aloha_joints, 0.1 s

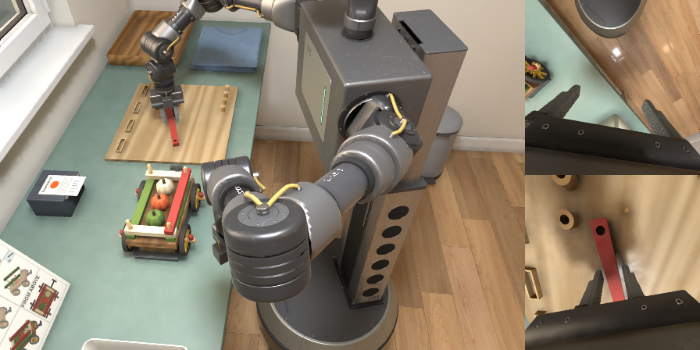R joints 89 51 -123 84 -56 2 29, 512 -458 786, 0 0 -100, -99 -10 0, 34. L joints 114 45 -125 140 -66 -3 -157, 364 299 940, 0 0 -100, -41 91 0, 110. Torso joints 738. Base. Camera 394 807 1761, -12 -68 -72, -99 17 0
[1.989, 0.790, -2.189, 2.447, -1.146, -0.046, -2.738, 1.00, 1.545, 0.882, -2.140, 1.468, -0.979, 0.041, 0.502, 0.31, 0.738, 0.000, 0.000, 0.000]

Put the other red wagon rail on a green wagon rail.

[1.989, 0.789, -2.189, 2.447, -1.146, -0.045, -2.737, 1.00, 1.546, 0.882, -2.141, 1.467, -0.981, 0.044, 0.501, 0.00, 0.738, 0.000, 0.000, 0.000]
